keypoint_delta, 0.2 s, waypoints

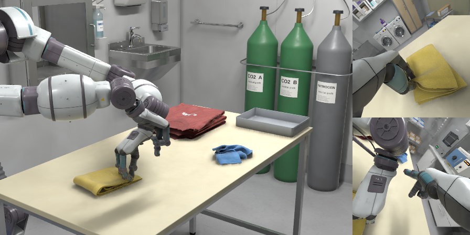R -76 609 1598, 0 100 0, 90 0 44, 0, tips 81 108 104, 24 71 157, 8 54 93. L -174 723 1670, -3 100 -4, 62 5 78, 5, tips 20 -41 153, 30 -68 155, 6 -65 154. Base. Camera 764, 0 29 96, 100 0 0

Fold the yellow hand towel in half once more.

R500500500t456446494i498501499m500500500 L500502501497500495503500503t502484495i499510496m500505497 B500500500
